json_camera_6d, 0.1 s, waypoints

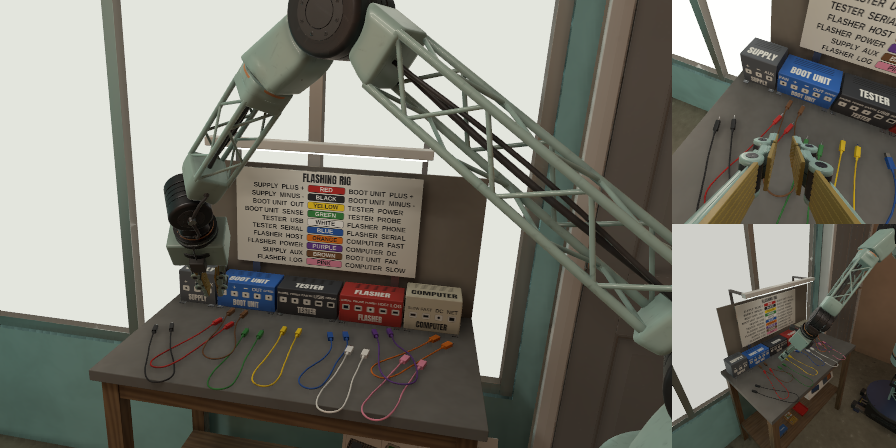R -305 155 1257, -5 59 81, 100 0 6, 21. Camera 694, 4 -96 -28
{"arm": {"position": [-0.305, 0.155, 1.257], "rotation": [-0.037, -0.810, 0.585, 0.998, 0.000, 0.064], "gripper": 0.021}}

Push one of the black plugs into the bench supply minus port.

{"arm": {"position": [-0.378, 0.182, 1.310], "rotation": [-0.105, -0.803, 0.587, 0.986, -0.006, 0.169], "gripper": 0.021}}
